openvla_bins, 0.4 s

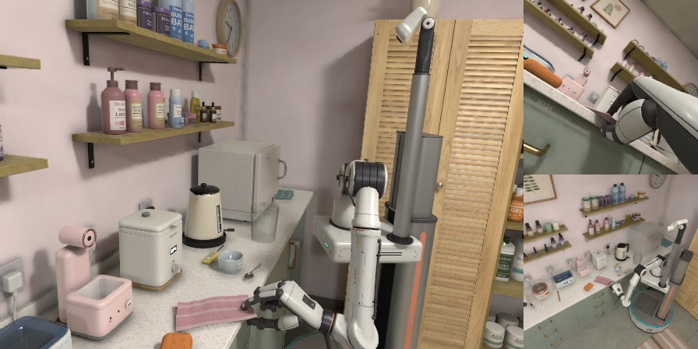R -31 381 995, -89 32 32, -36 -93 -8, 9, tips 22 44 177, 22 87 179, 8 61 105, -14 57 94, -30 55 85. Camera 585, 5 -98 -21

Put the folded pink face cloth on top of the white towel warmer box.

127 124 127 128 128 128 0 128 133 128 129 122 128 128 128 128 128 128 128 128 128 128
